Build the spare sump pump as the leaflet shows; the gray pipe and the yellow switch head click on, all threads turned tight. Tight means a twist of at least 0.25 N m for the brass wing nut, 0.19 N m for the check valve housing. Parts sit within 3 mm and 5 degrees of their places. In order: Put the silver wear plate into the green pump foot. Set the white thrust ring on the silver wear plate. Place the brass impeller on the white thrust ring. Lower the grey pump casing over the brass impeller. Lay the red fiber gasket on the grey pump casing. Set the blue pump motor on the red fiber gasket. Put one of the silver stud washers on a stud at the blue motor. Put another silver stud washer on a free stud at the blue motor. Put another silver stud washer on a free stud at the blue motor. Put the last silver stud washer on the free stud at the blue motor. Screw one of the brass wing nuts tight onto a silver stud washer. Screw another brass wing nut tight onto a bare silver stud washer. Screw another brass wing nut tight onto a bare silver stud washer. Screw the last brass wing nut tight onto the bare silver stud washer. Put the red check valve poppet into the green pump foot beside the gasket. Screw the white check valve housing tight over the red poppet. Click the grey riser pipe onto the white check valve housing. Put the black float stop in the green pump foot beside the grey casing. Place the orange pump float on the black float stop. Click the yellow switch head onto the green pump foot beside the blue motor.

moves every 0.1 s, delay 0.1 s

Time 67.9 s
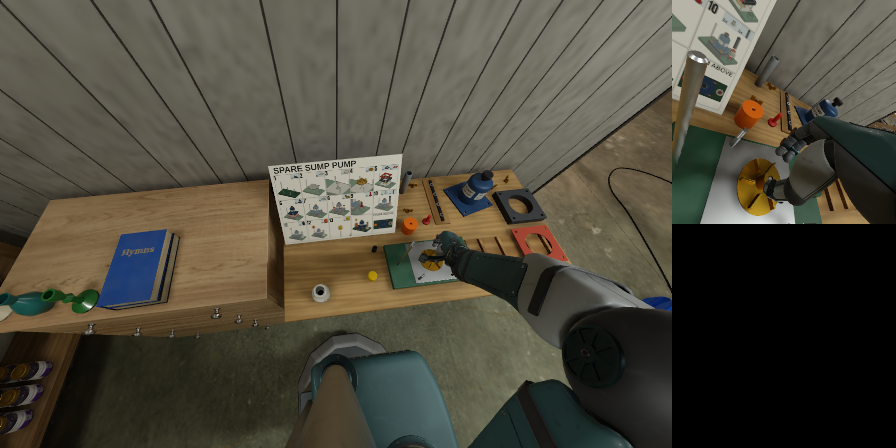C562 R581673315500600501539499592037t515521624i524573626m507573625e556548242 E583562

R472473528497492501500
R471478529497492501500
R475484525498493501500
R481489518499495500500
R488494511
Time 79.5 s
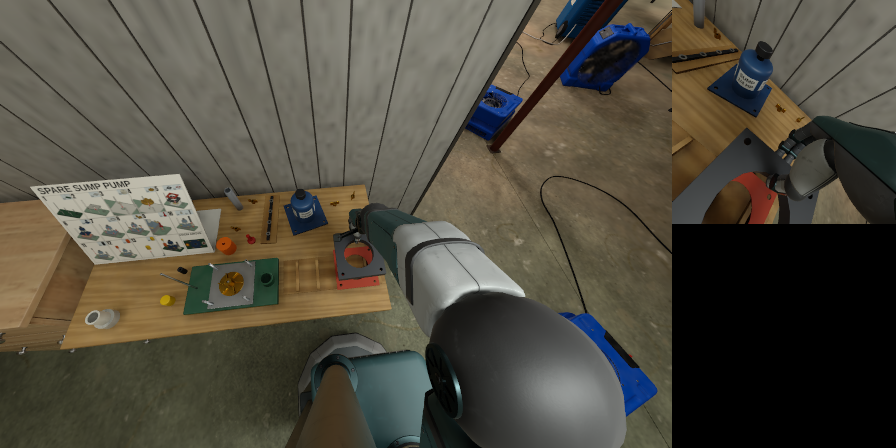C562 R516666325502598481489519597022t515528624i524564625m506565625e529547244 E583562

B466500499
B457500499
B448500498
B441500498
B436500498
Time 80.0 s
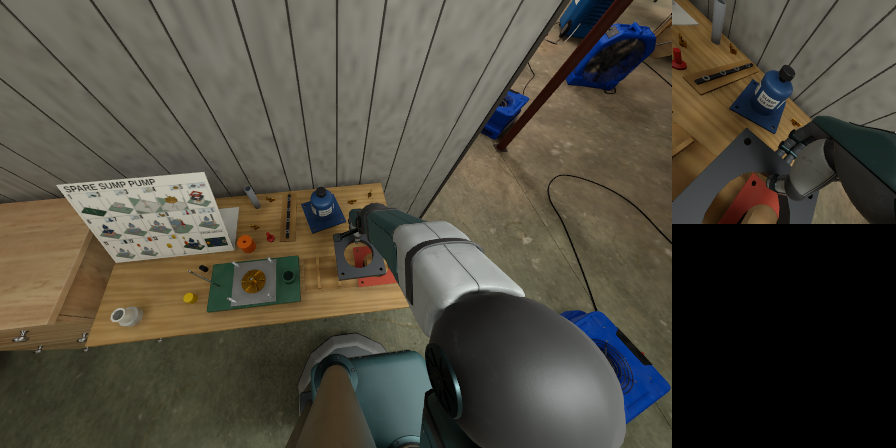C562 R516666325502598481489519597022t515528624i524564625m506565625e532547245 E583562

B432500499
B429500499
B427500498
B427500498
B429500498
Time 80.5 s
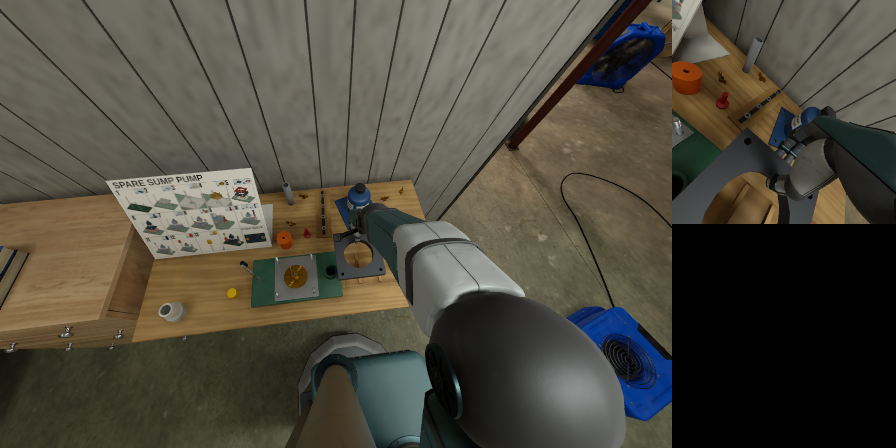C562 R516666325502598481489519597022t515528624i524564625m506565625e533547245 E583562

B433500498
B438500498
B444500499
B452500499
B460500499
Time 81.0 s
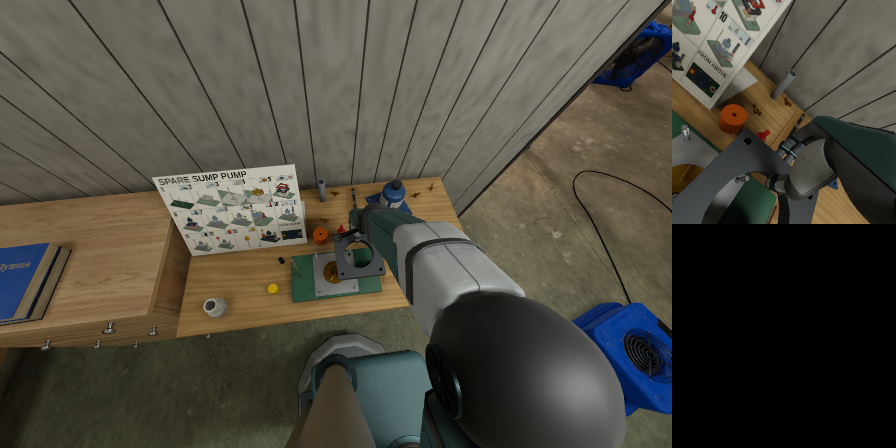C562 R516666325502598481489519597022t515528624i524564625m506565625e532547245 E583562

B469500499
B479500500
B490500500
hold
Rt501526490i498488496
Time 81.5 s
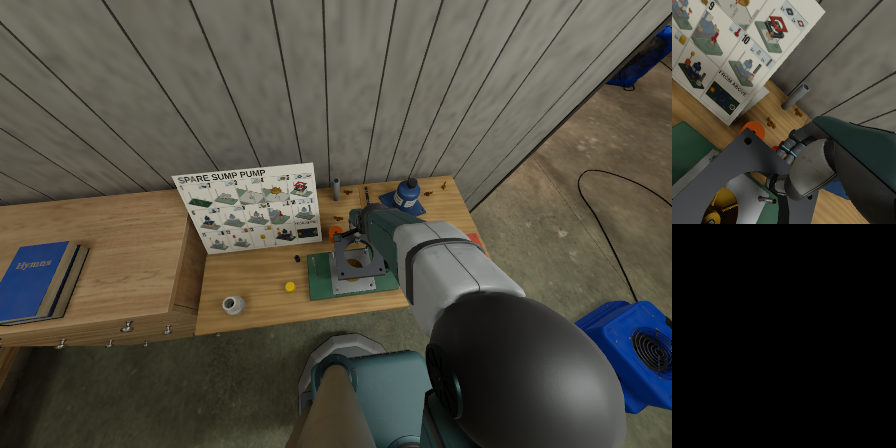C562 R516666325502598481489519597022t515528624i524565625m506565625e530547244 E583562

hold
hold
hold
hold
R498500497498500500500
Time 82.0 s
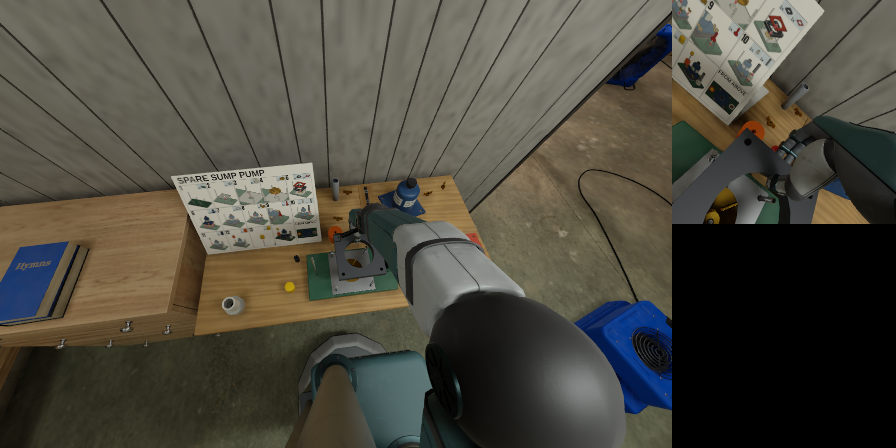C562 R516666325502598481489519597021t514528624i523564625m506565625e529547244 E583562

R495501493497500500500
R492503488496500500500
R491504486495500500500
R492504488495500500500
R493502491496500500500
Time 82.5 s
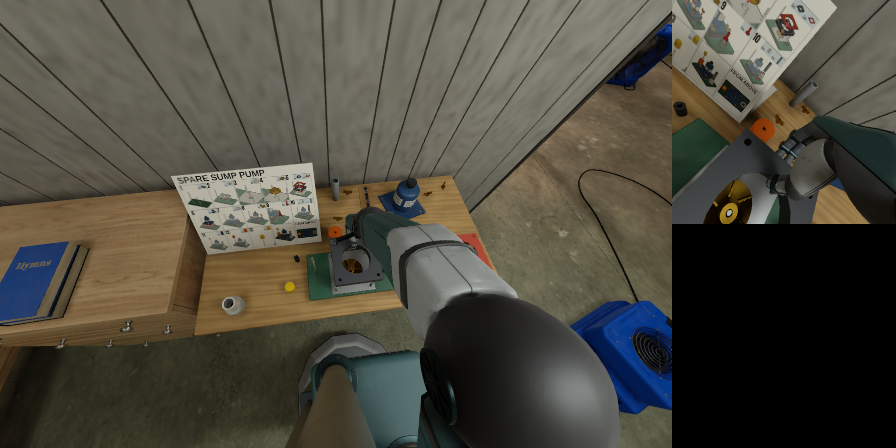C562 R513668320502597476489524596021t514528624i523564625m506565625e528547244 E583562

R496501495
hold
hold
hold
R500492500
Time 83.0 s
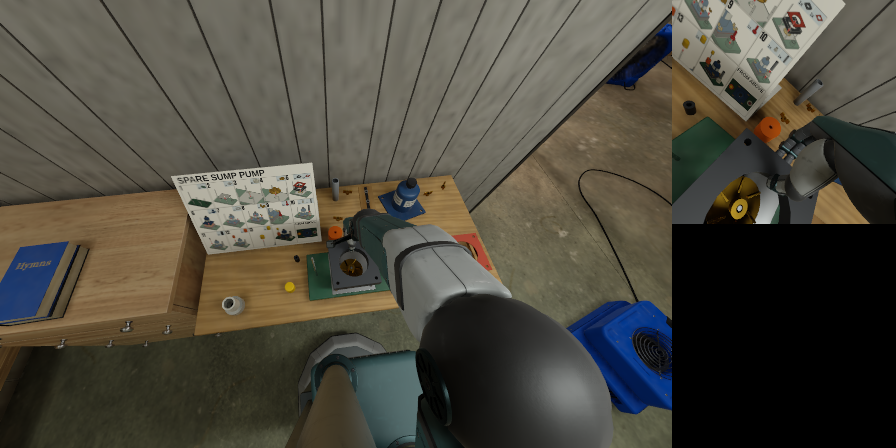C562 R511668318501597474489526596021t514528624i523564625m506565625e527547244 E583562

R502486500
R508484501
R514489501499501499500
R515497501
R511503502499501499500
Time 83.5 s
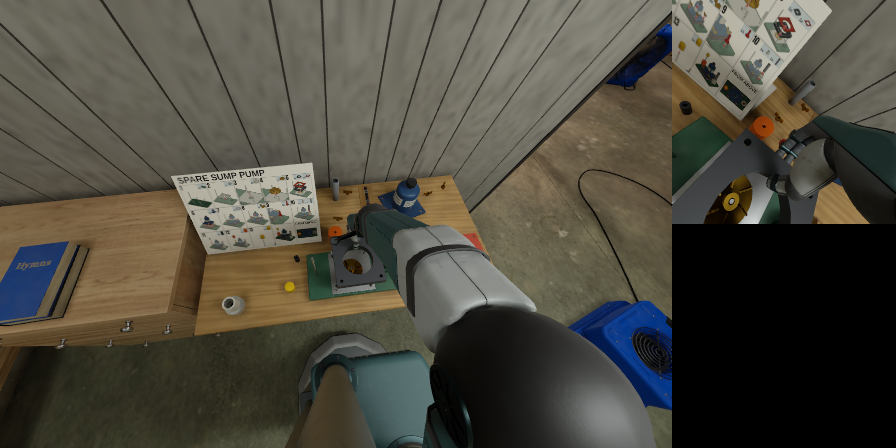C562 R515664319502596474490526596021t514528624i523564625m506565625e529545241 E583562

R506504501
hold
hold
hold
hold
Rt503526491 B499500500
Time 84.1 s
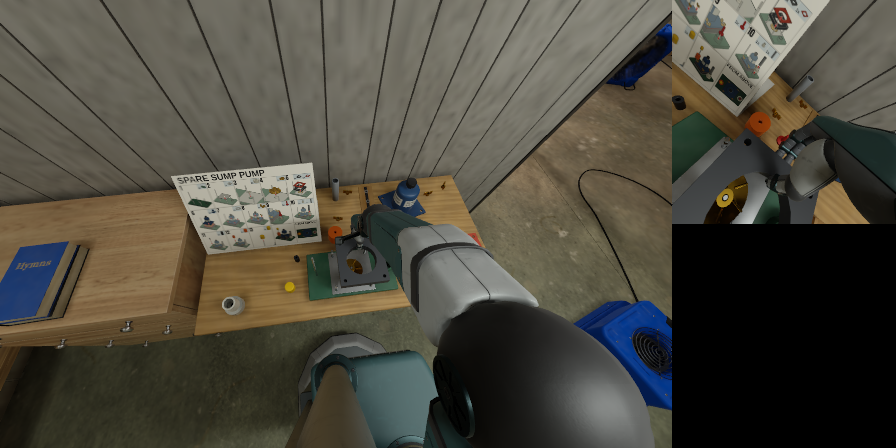C562 R517665319502596474490526596021t514528624i523564625m506565625e530546242 E583562

B492500501
B481500502
B474500503
B478500503
hold
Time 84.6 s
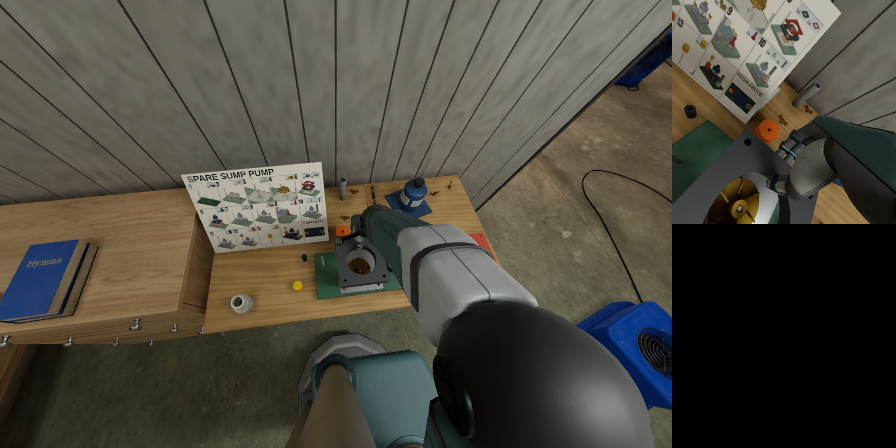C562 R518665319503596474490526596022t515528624i523564625m506565625e532546243 E583562

hold
hold
hold
hold
hold
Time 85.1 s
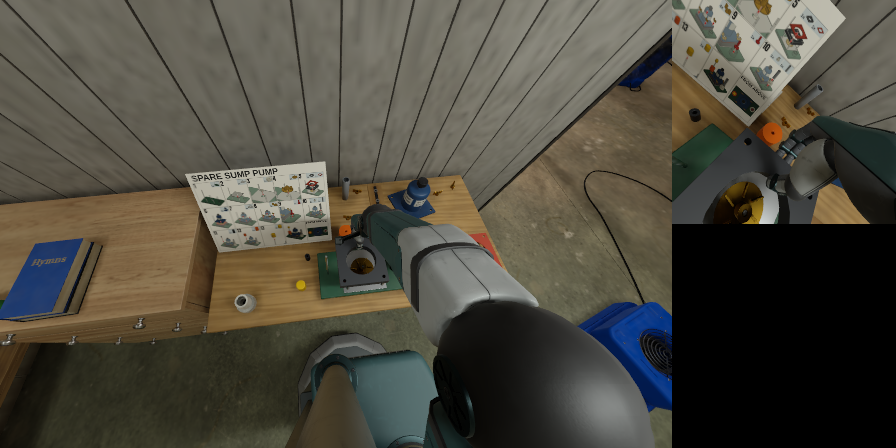C562 R517665319502596474490526596022t515528624i523564625m506565625e530546242 E583562

hold
R503501500
R506504500
R509506500
R509506500500501500500
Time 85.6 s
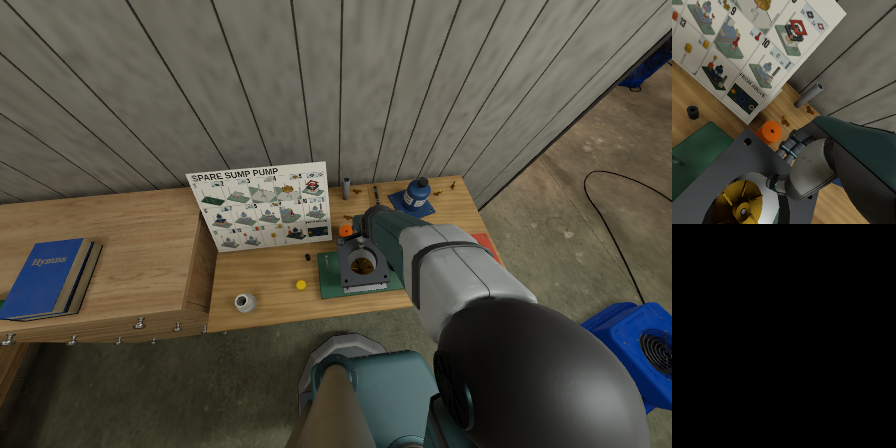C562 R519667319503596474490526596022t515528624i523564625m506565625e530546243 E583562

R506503500
hold
hold
hold
R499500500498499499500
R498502500498498499500
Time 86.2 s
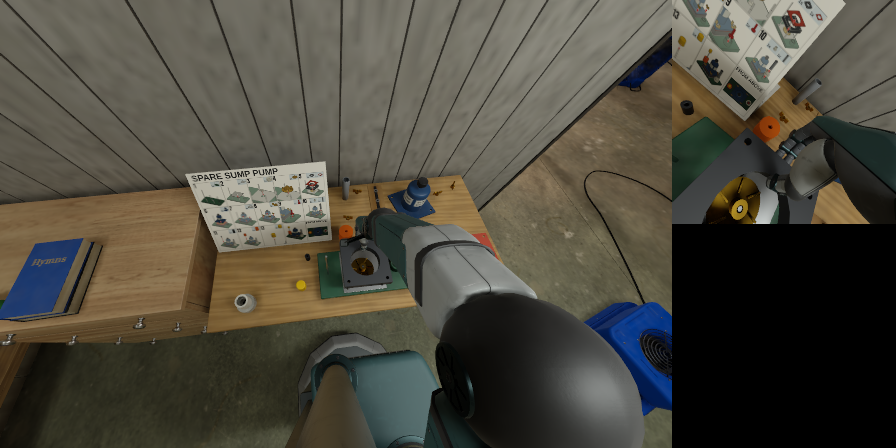C562 R521668319503597474491526596022t515528624i523564625m506565625e531547244 E583562

hold
R500500500
hold
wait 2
R500499499t503526490m500491497
R500500499
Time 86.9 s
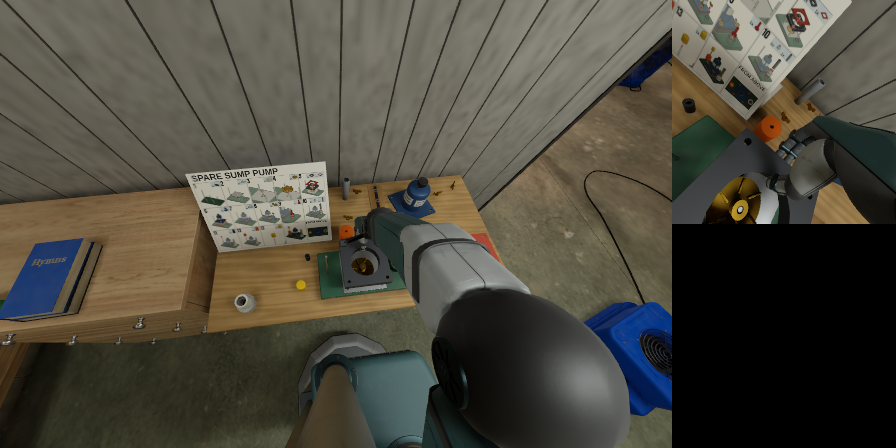C562 R521669320504596474490527596022t515528624i523564625m506565625e531547245 E583562

R500502499
R500502500
R500502500
R500501500
R500501499
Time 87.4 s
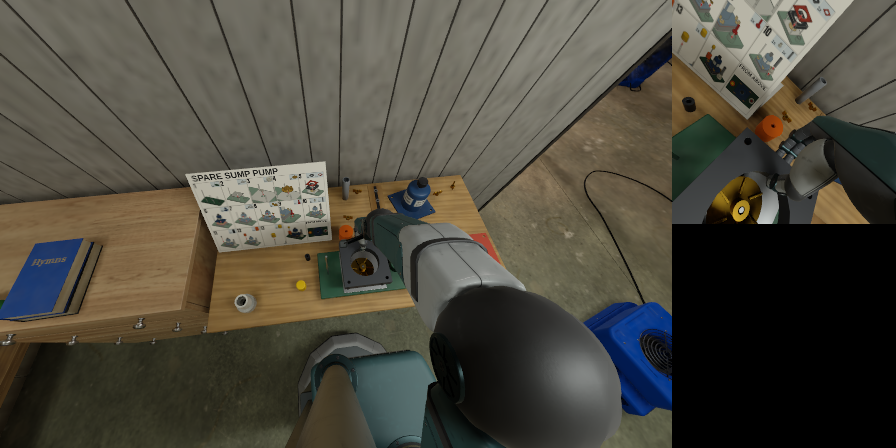C562 R521671320504596473490527596021t515528624i523565625m506565625e531548246 E583562

R500501499
R500502500
hold
hold
hold
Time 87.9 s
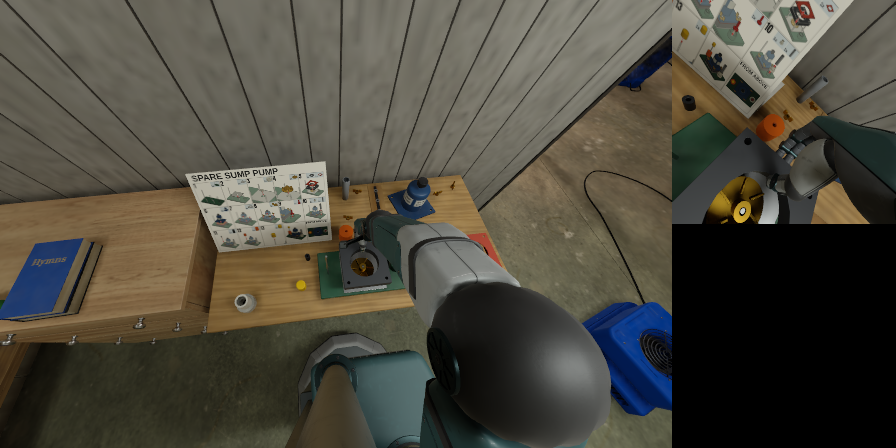C562 R520672320504596473490527596021t515528624i523565625m506565625e530549247 E583562

hold
hold
R500505499
R500512499
R500520499
R500524500
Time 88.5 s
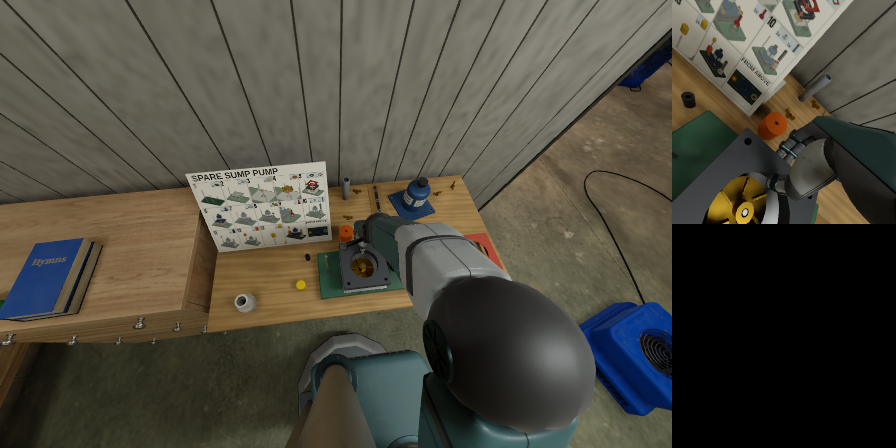C562 R520676319504596473490527596021t515528624i523565625m506565625e530550248 E583562

R500523500
R500517500
R500508500
hold
hold
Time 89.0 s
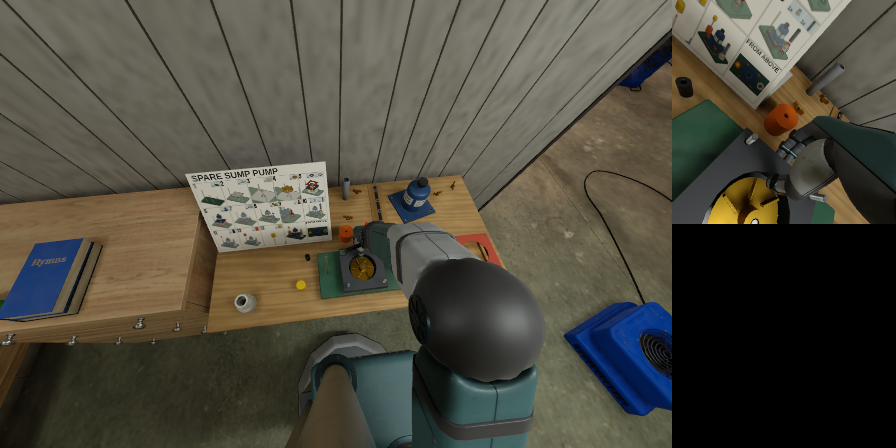C562 R520685320504596473490527596021t515528624i523565625m506565625e530556254 E583562

R500498499
hold
hold
R500498499
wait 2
R500499499500500500500t502520494i499491498m500493498
Rt501507498i500497499m500498499
Rt500499500i500501500m500501500
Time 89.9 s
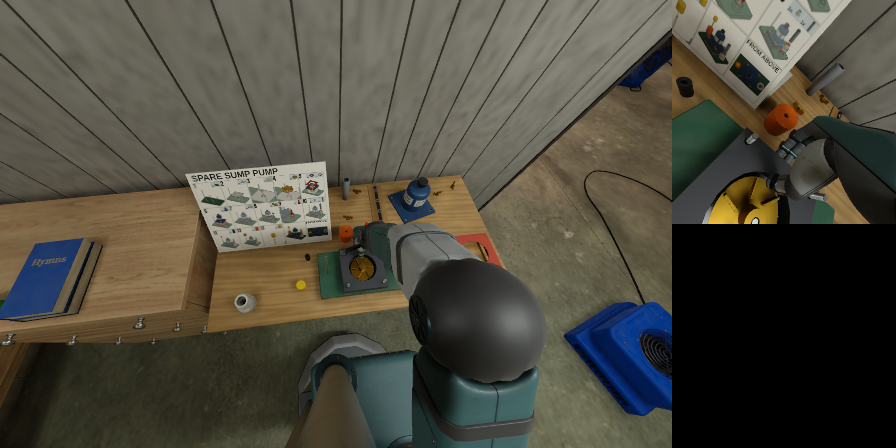C562 R520685319504596474490526596022t515528624i523565625m507565625e530555254 E583562

Rt500497500i500503500m500503500
Rt500495500i500505500m500505500
Rt500493500i500507500m500506500
Rt500495500i500504500m500504500
Rt500498500
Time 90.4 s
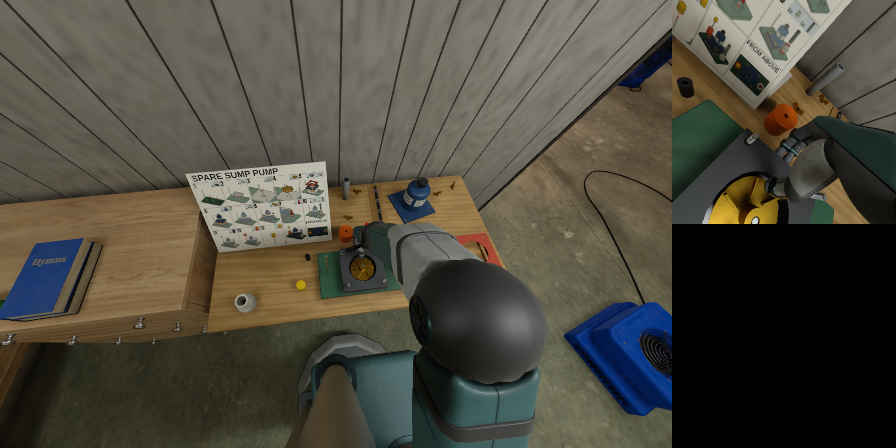C562 R520684319504596474490527596033t515523624i524571625m507571625e530555254 E583562

R500499500
R500494500t500501500
R500486500t500502500m500499500
R500477499t500501500i500499500
R500472499501500500500
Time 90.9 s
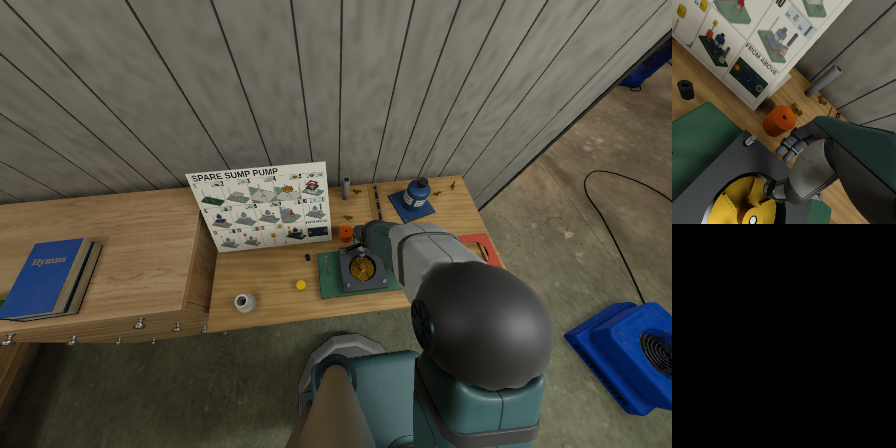C562 R520682319504596474490527596036t515521624i524573625m507573625e530554252 E583562

R498473500504500501500
R497479500506500501500
R496486500506500501500
R497491500506500501500
hold
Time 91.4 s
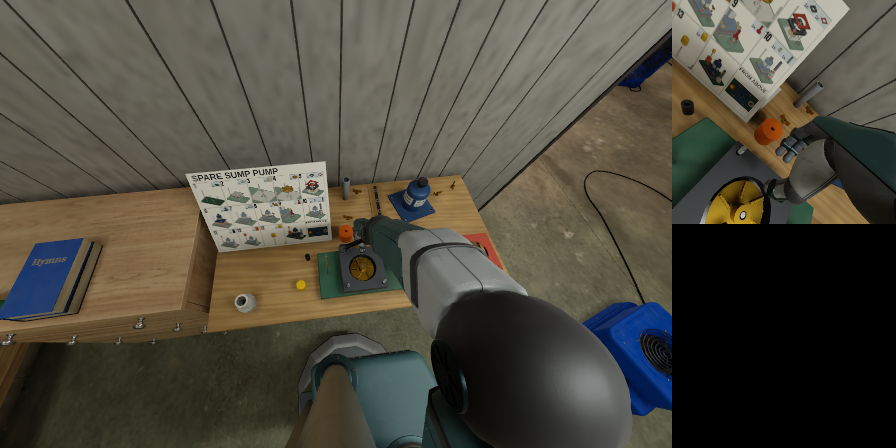C562 R519670320503598480490520597035t515522624i524572625m507572625e530547244 E583562

hold
R500500500
hold
hold
hold
hold
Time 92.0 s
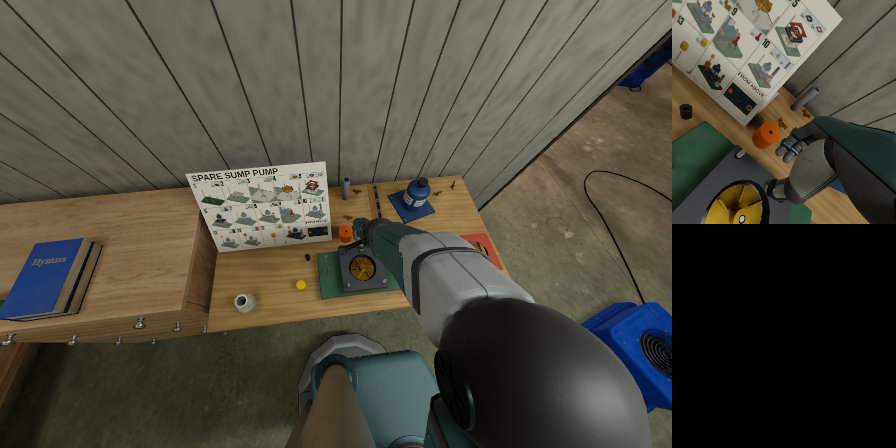C562 R519669320502599483490517598035t515522624i524572625m507572625e530546243 E583562

R500500501
hold
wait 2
B502500500
B508500500
R501500500 B518500500
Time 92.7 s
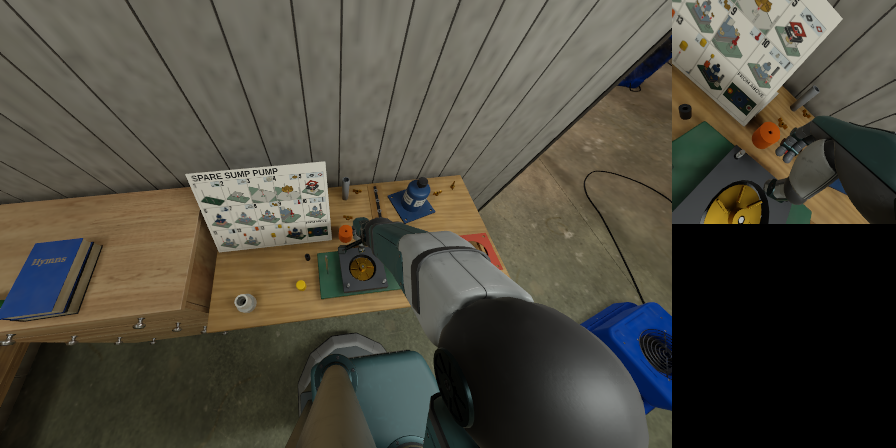C562 R519669320502599483490517598035t515522624i524572625m507572625e530546243 E583562

B528500500
B538500500
B546500500
B553500500
B559500501
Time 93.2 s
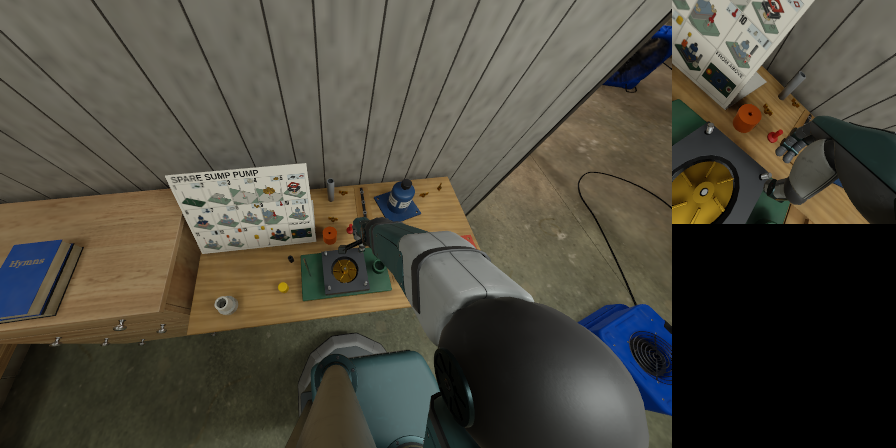C562 R519670320502599483490517598035t515522624i524572625m507572625e528546243 E583562

B565500501
B569500501
B572500501
B573500501
B573500501
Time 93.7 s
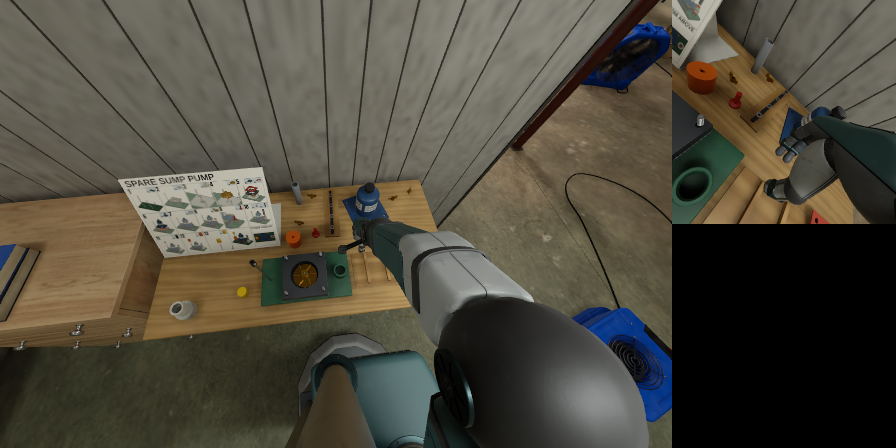C562 R519670320502599483490517598035t515522624i524572625m507572625e526546243 E583562

B571500501
B569500501
B565500501
B560500501
B553500501
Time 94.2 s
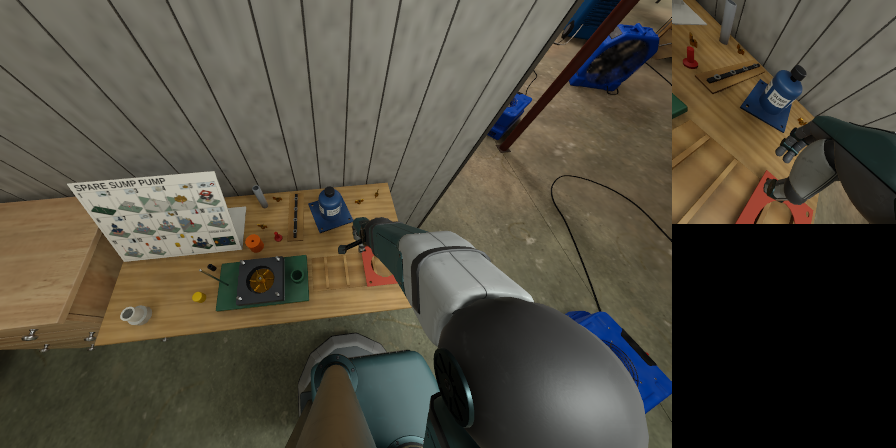C562 R519670320502599483490517598035t515522624i524572625m507572625e527546243 E583562

B546500501
B537500501
B528500500
B519500500
hold
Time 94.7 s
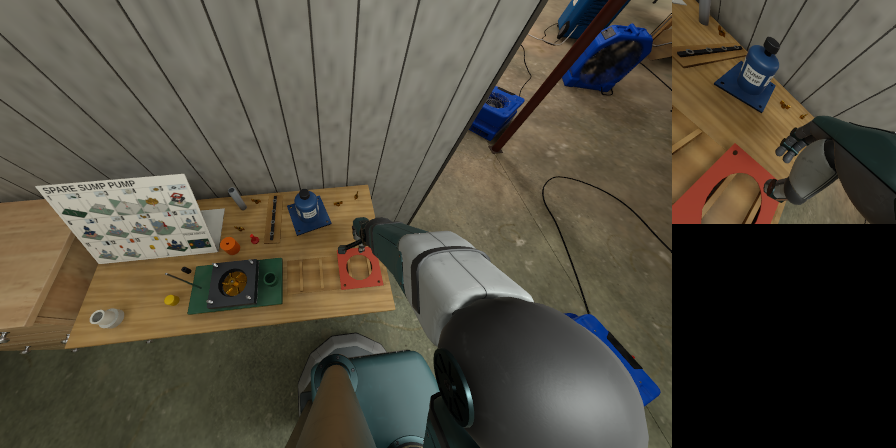C562 R519670320502599483490517598035t515522624i524572625m507572625e529546243 E583562

hold
hold
hold
hold
hold
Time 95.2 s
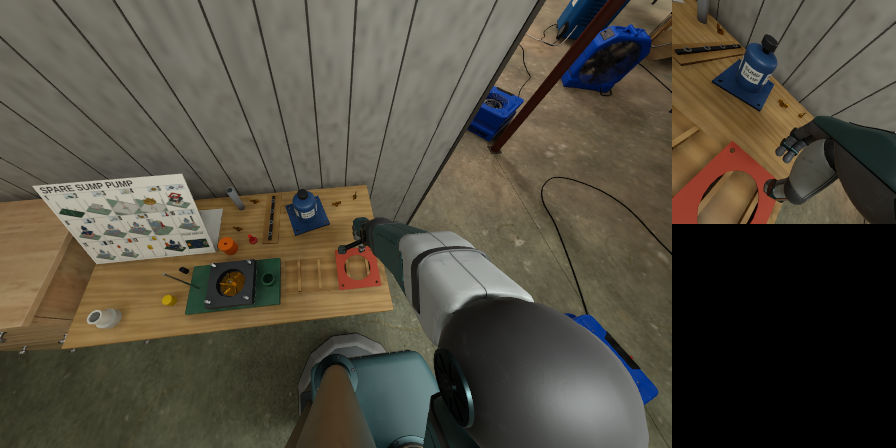C562 R519670320502599483490517598035t515522624i524572625m507572625e530546243 E583562

hold
hold
hold
R500500500502500500500
R499500500505500501500
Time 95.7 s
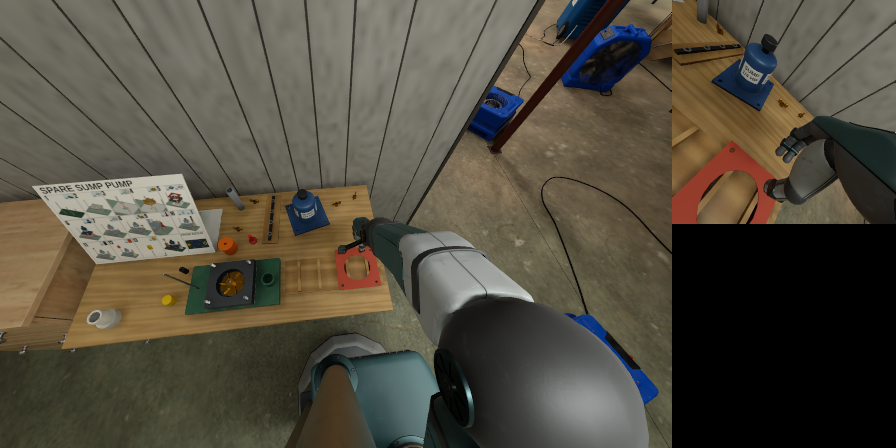C562 R519670320502599484490516598035t515522624i524572625m507572625e530546243 E583562

R498501499508500501500
R498502499511500501500
R498505500513500501500
R498508500513500501500
R498514500511500501500
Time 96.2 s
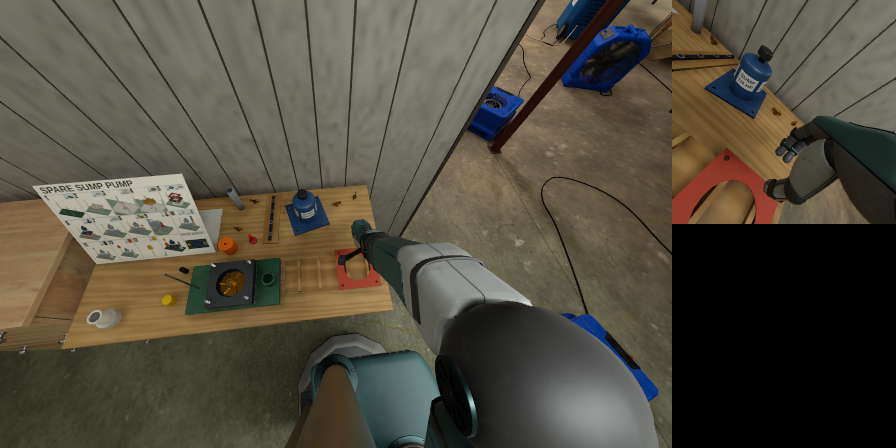C562 R518671321500600501489499599035t515522624i524572625m507572625e530546243 E583562

R498519499509500501500
R499519500507500501500
R499517500505500500500
R500510500503500500500
hold
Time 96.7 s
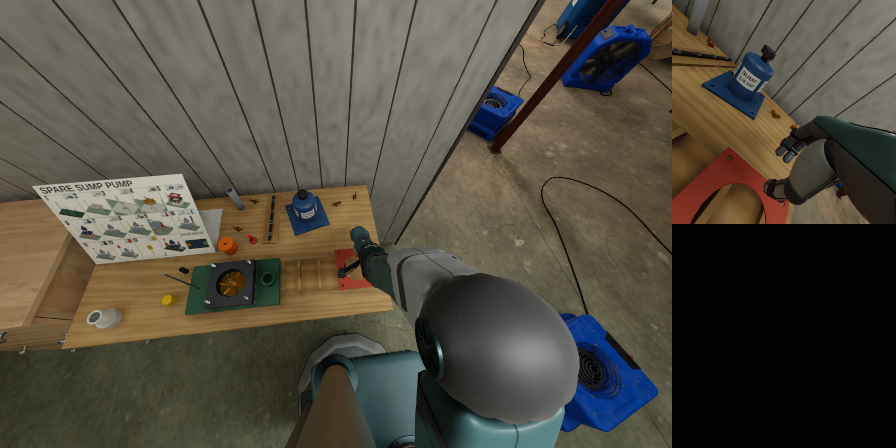C562 R517679321499599514489486598035t515522624i524572625m507572625e529551249 E583562

hold
hold
R499506500
R499513500
R499521500500501501500
R500525501
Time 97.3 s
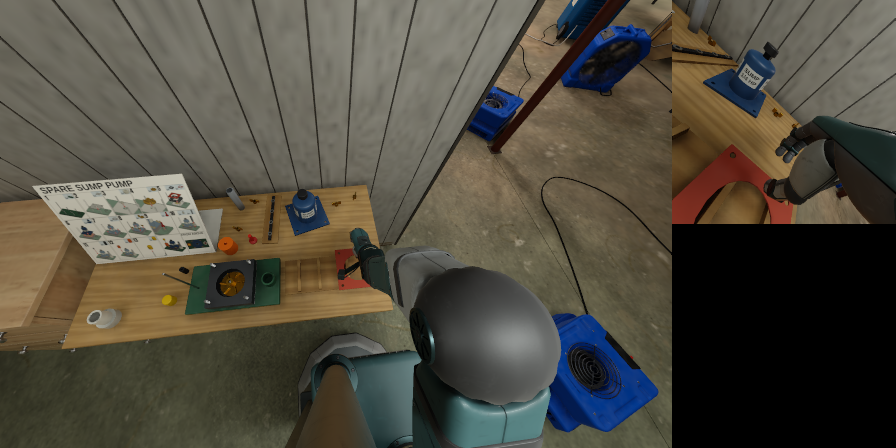C562 R517682321499599515489485598035t515522624i524572625m507572625e529553252 E583562

R500523500
R500517500
R500509500
hold
hold
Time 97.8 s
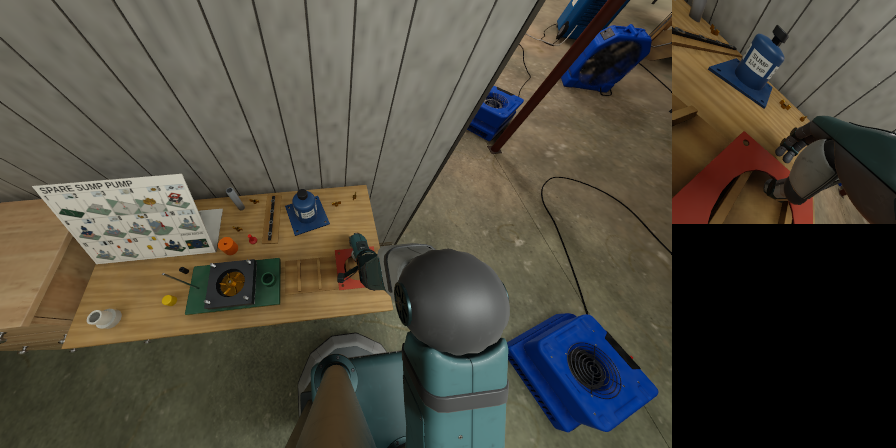C562 R517692322498599515490485598035t515522624i524572625m507572625e528561258 E583562

R500500499t500505500i500496500m500495500
hold
Rt500505500i500495500m500495500
Rt500504500i500495500m500495500
Rt500504500i500495500m500495500
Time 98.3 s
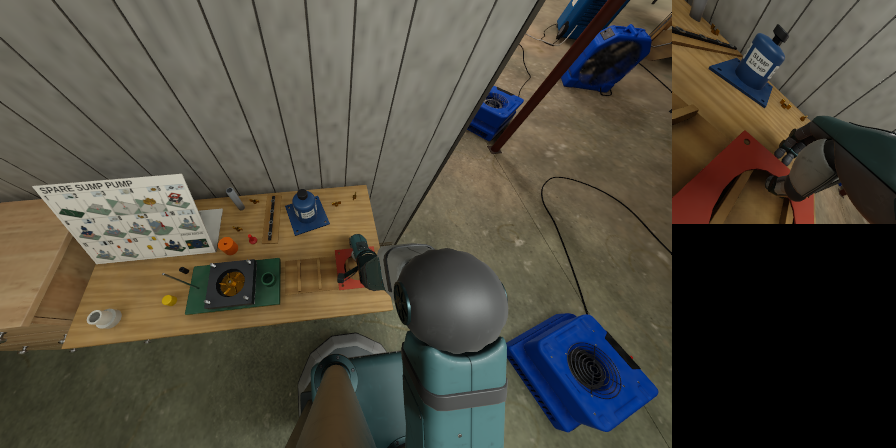C562 R517692322498599515490485598025t515527624i524567625m507567625e528561258 E583562

Rt500499500i500498500m499500500
Rt500504499m500499499
Rt501509497i500498499m500497498
Rt501511497i499497499m500496498
Ri499496499m500495499
hold
Ri500495499
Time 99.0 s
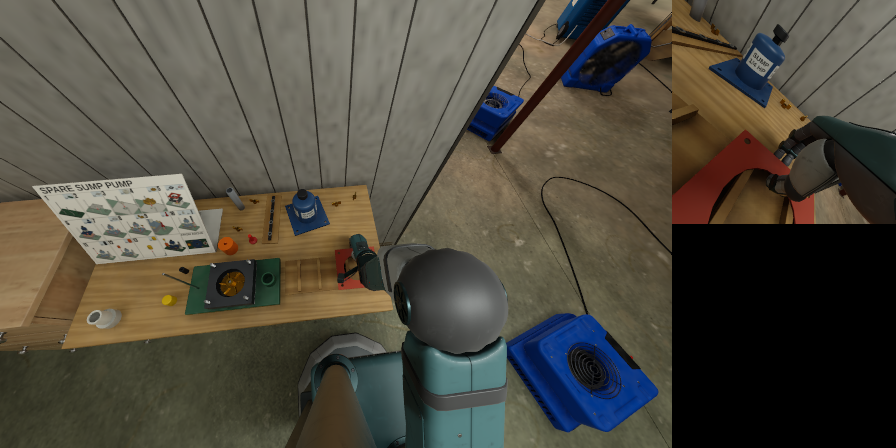C562 R517692322498599515490485598022t515528624i523565625m507565626e528561258 E583562

hold
R500498500
R500493500
R500486499
R500477499
R499468499
R499459498
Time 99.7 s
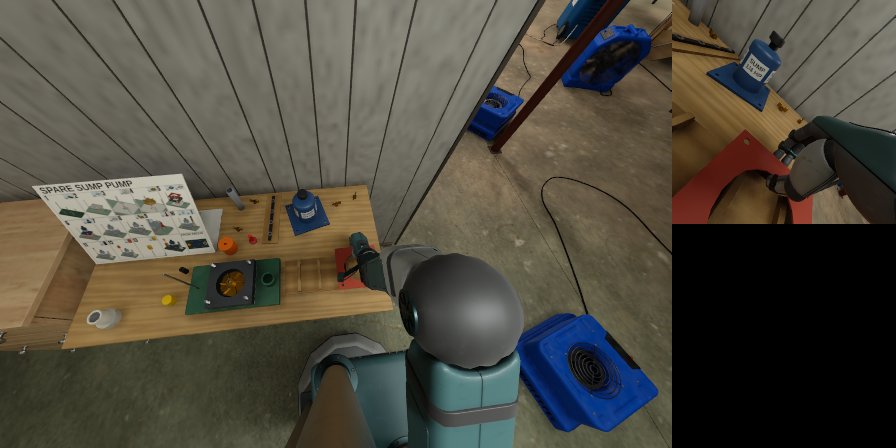C562 R517687321498599515490485598022t515528624i524565625m507565626e528557255 E583562

R499455497
R498463495500499500500
R496477493
R497490495
R498496498
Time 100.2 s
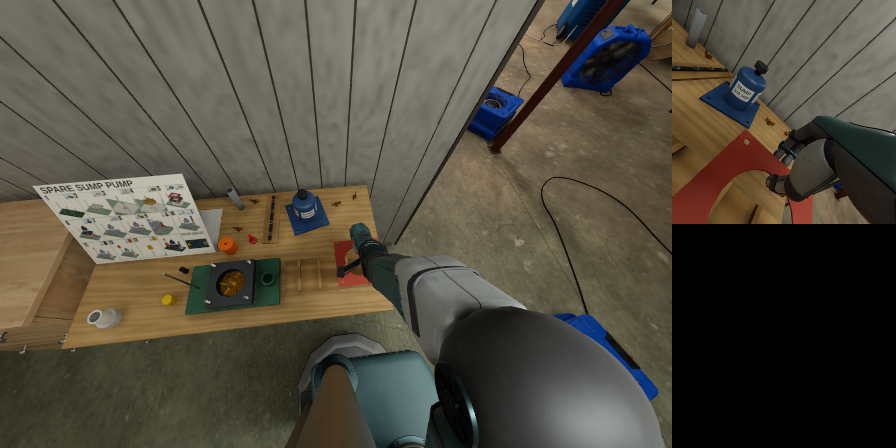C562 R516669320498599515489485598022t515528624i524565625m507565626e529545241 E583562

hold
hold
R500500500
B495500500
B487500500
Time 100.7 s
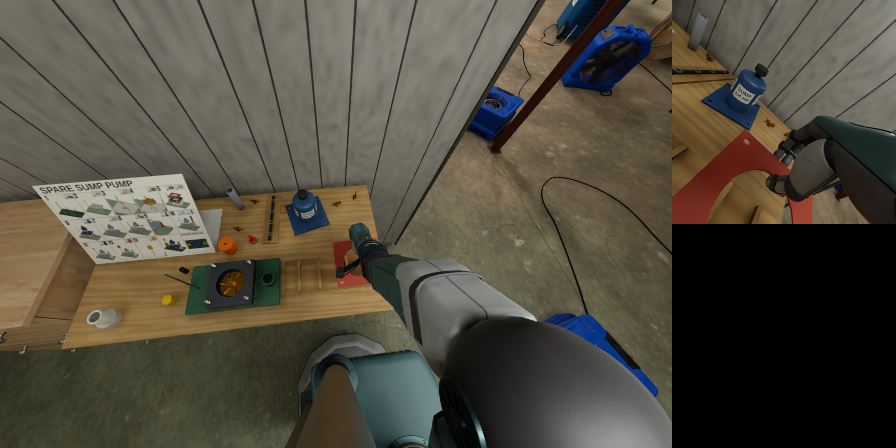C562 R516668319497599515489485598022t515528624i524565625m507565626e529544240 E583562

B476500499
B467500499
B458500499
R500500500 B450500499
B443500499
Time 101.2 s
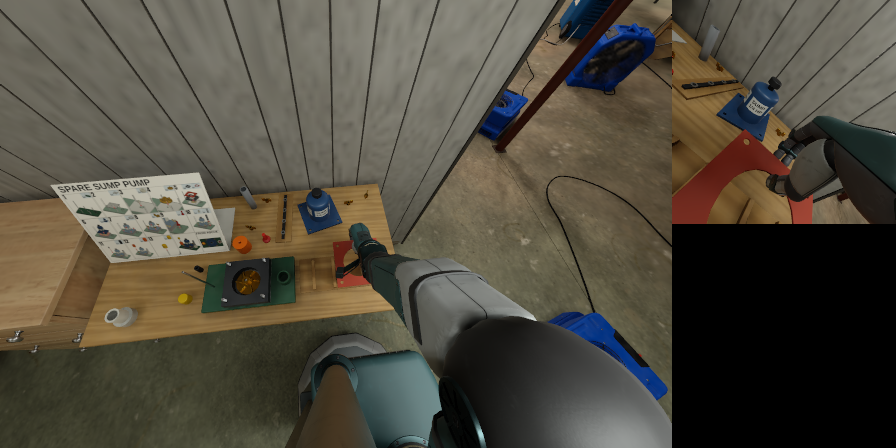C562 R515668319497599515489485598022t515528624i524565625m507565626e531544240 E583562

B437500499
B433500499
B429500499
B427500499
B427500499
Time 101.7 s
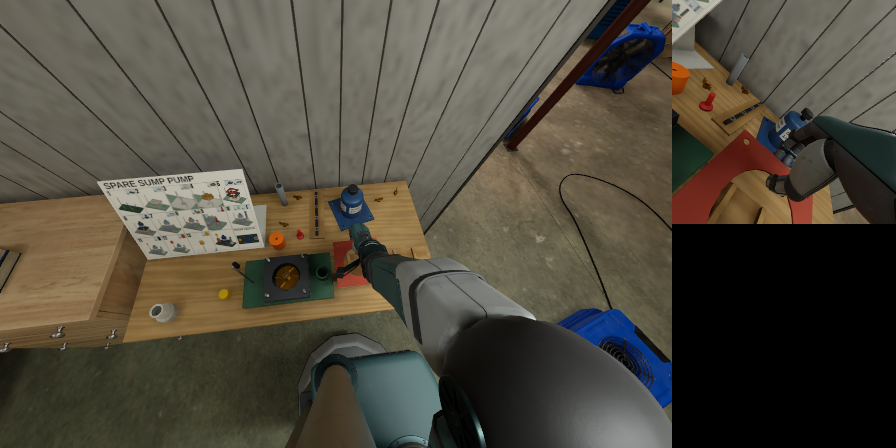C562 R516668319497599515489485598022t515528624i524565625m507565626e533544240 E583562

B428500498
B431500498
B435500498
B440500499
B447500499
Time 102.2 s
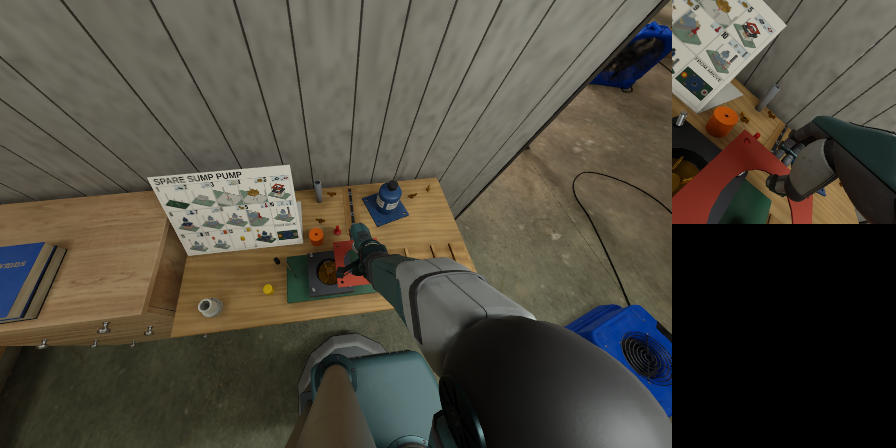C562 R516668319498599515489485598022t515528624i524565625m507565626e533544240 E583562

B454500499
B462500499
B471500500
B481500500
B491500500
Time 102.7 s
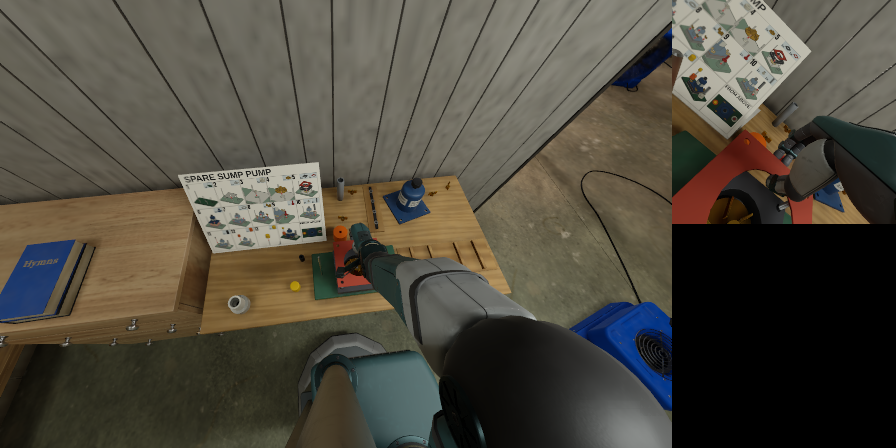C562 R516668319498599515489485598022t515528624i524565625m507565626e531544240 E583562

hold
hold
hold
hold
R501500499498500499500
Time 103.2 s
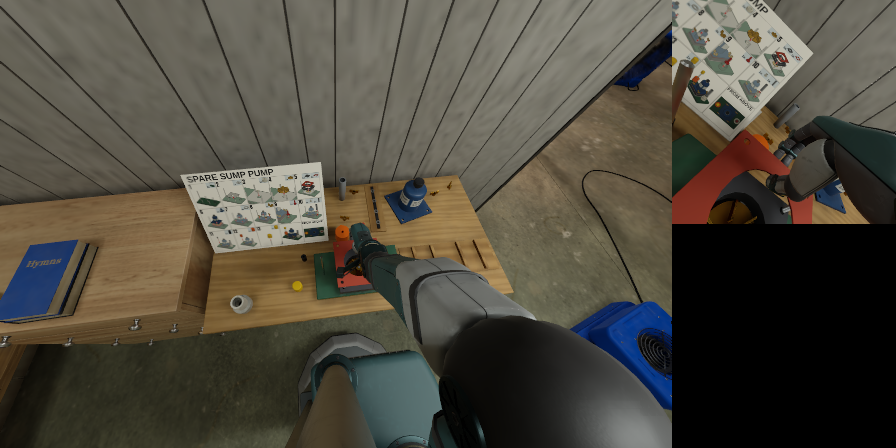C562 R516668319497599515489485598022t515528624i524565625m507565626e529544240 E583562

R503501499497500499500
R504503500496500498500
R504507499496499498500
R502510500
R501512500
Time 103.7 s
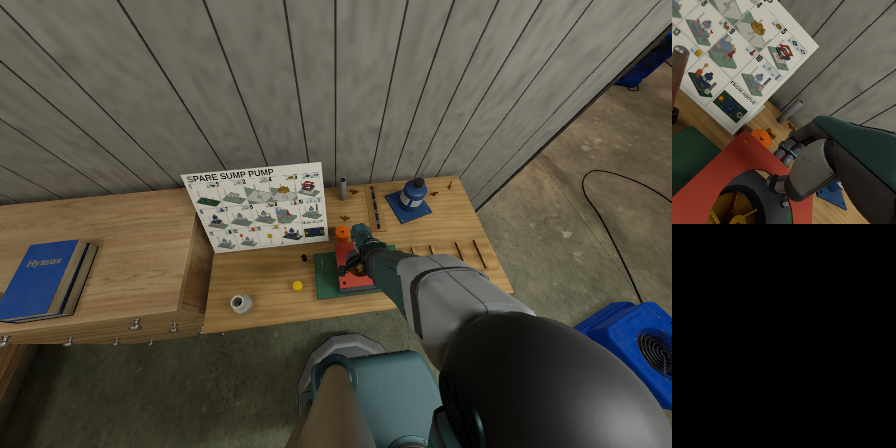C562 R517670319500600509488491599022t515528624i524565625m507565626e530544241 E583562

R500508500
Rm499495498
hold
hold
R501500500
